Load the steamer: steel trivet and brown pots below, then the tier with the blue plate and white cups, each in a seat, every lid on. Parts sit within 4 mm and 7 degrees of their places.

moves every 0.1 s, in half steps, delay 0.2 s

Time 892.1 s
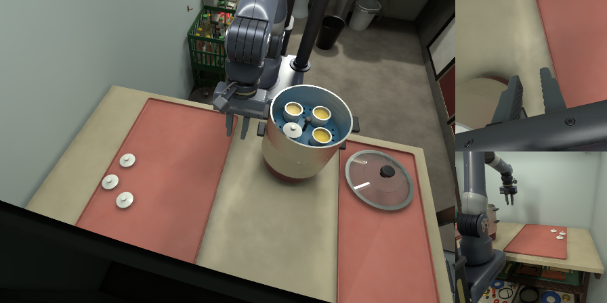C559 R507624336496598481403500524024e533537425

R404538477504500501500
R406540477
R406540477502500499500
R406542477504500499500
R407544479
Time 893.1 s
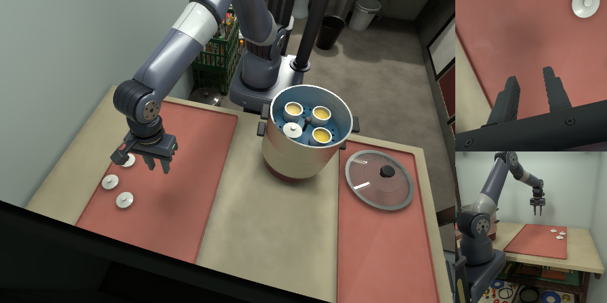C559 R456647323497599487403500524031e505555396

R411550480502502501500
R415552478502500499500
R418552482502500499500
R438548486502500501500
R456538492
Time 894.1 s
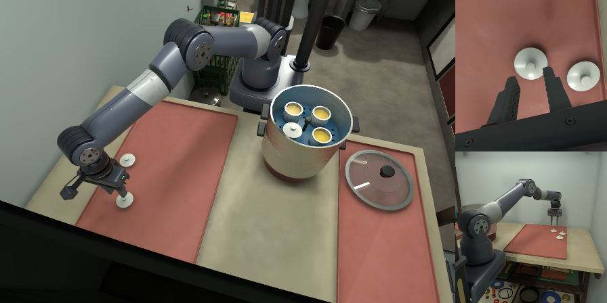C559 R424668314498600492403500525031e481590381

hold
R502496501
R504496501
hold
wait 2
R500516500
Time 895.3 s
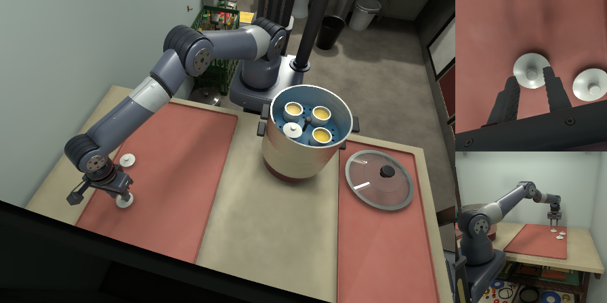C559 R424676314498600492403500525031e480593379

R501502502
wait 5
R501500502
R501502502
hold
hold
R501474502
R501442502
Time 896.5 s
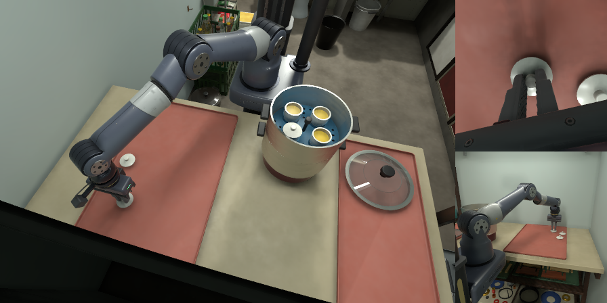C559 R424679314498600492403500525013e479596379

R501414502
R505410505
R519420509
R538434516
R561440524
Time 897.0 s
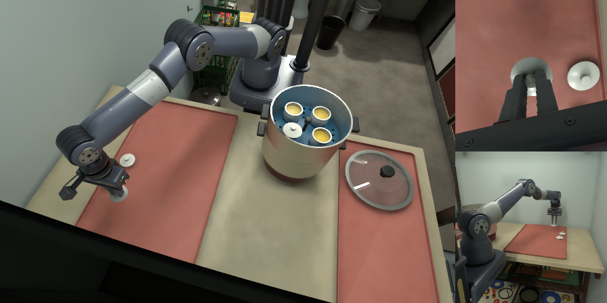C559 R424667314498600492403500525013e481589381

R580438531
R588440538
R590444539
R589448537
R592448538
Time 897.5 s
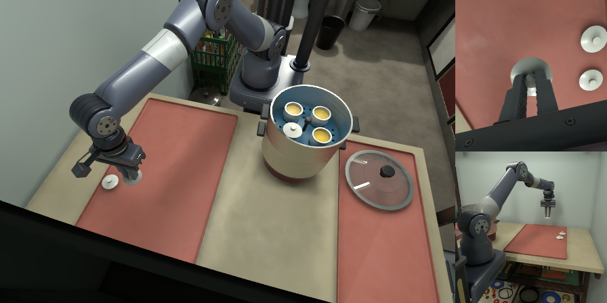C559 R441647321498600492403500525013e494566389

R590450539
R592452538
R594454540
R592458538
R594458538
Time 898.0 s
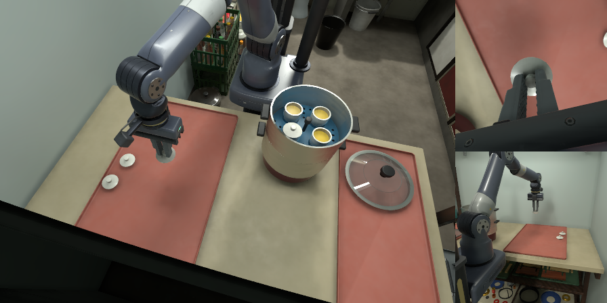C559 R466634331498600492403500525013e511548403

R594460540
R594460540
R597462541
R594466540
R596468539
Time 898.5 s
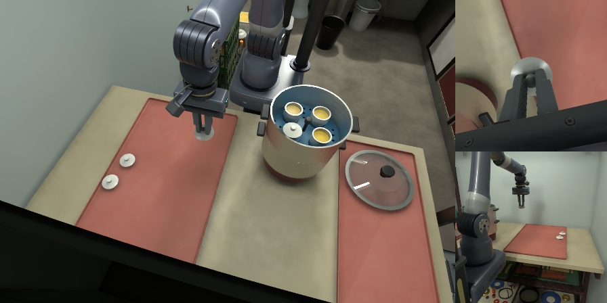C559 R492623342498600492403500525013e527538420

R596470539
R598472539
R598476539
R598482539
R598490539
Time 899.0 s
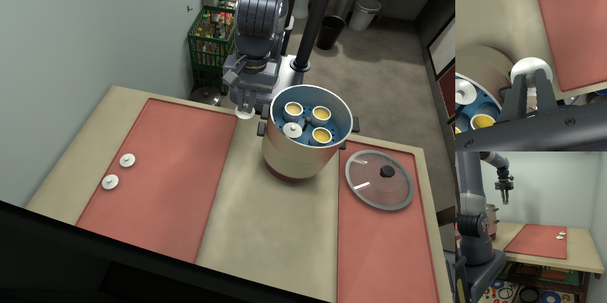C559 R518615352498600492403500525013e536535437

R600500538
R595520535
R582538531
R554548520
R527550509
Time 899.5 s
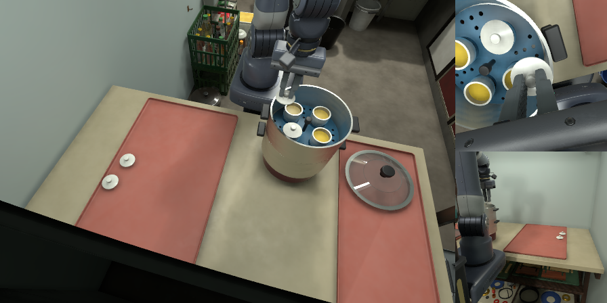C559 R545614363498600492403500525013e536535449

R509534504
hold
hold
hold
hold
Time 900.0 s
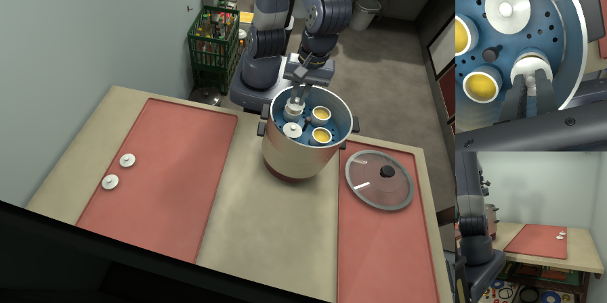C559 R553624366499600492403501525013e536535448

hold
R498500499
R497500497
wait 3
R501504502
R501510502
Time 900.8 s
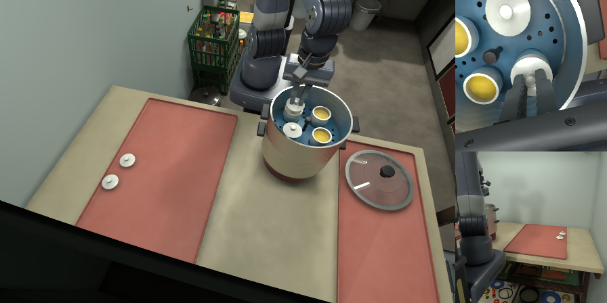C559 R553624366499600492403501525013e536535447

R499516502
R498518501
R500514500
R500508500500500500511
hold
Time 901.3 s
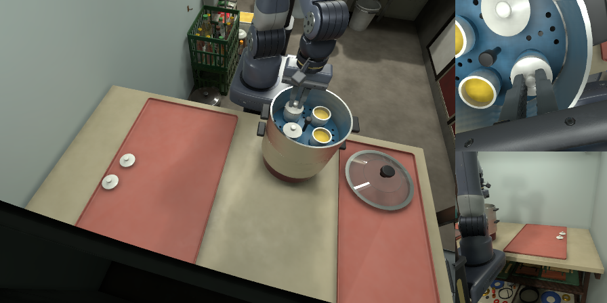C559 R553628366499600492403501525013e536535446

hold
R498500501
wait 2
R494474500
R482452497
R457448489
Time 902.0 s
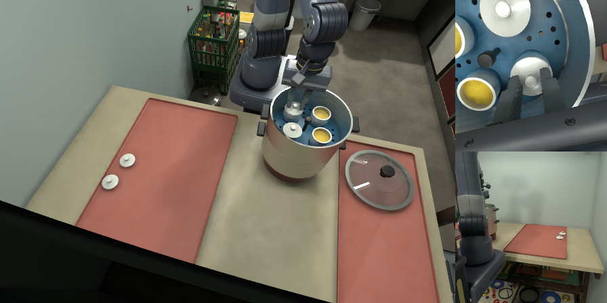C559 R553628366499600492403501525024e536535446

R433458484
R411476480
R400490476
R392504472
R392512472
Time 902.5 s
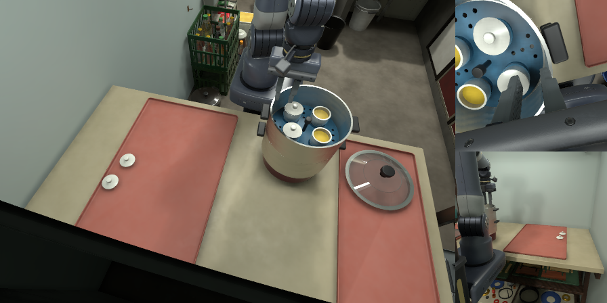C559 R540618363499600492403501525024e537535448

R393518474
R395520476501500502507
R395524474
R393528474
R393532476
